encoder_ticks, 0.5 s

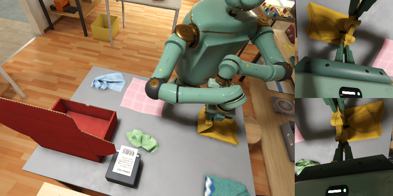R joints 79 48 -62 112 136 -130 -38, 461 -190 139, -14 9 -99, 54 84 0, 8. L joints 91 -10 -83 100 108 -120 114, 381 -129 139, 21 -14 -97, -55 -84 0, 7. Torso joints 248. Base. Camera 721 -650 784, -56 25 -79, 34 94 6
2951,2590,1339,3322,3601,568,1610,8,3082,1932,1099,3187,3271,679,3348,7,248,0,0,2048

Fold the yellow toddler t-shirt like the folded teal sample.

2982,2517,1300,3251,3600,550,1631,7,3059,1999,1120,3221,3256,695,3302,7,248,0,0,2048
